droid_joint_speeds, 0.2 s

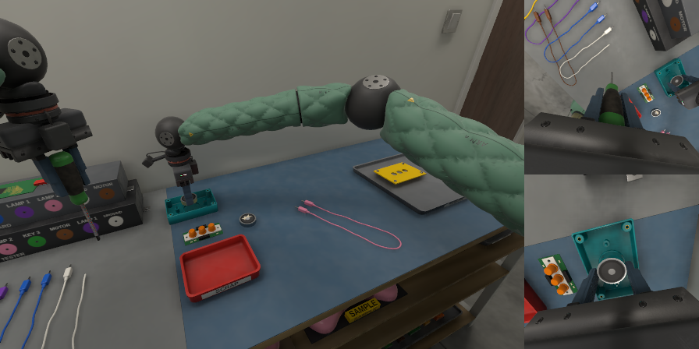R joints 107 9 -111 68 -68 79 -27, 922 93 53, 0 0 -100, 99 -15 0, 49. L joints 116 52 -96 98 108 -102 81, 763 313 265, 0 0 -100, 55 -84 0, 29. Torso joints 455. Base. Camera 267 210 487, 74 -44 -51, -53 -85 -4

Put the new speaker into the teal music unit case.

[0.00, 0.02, 0.00, 0.03, -0.01, -0.01, 0.00, 0.61, 0.00, 0.00, 0.00, 0.00, 0.00, 0.00, 0.00, 0.91, 0.000, 0.000, 0.000, 0.00]
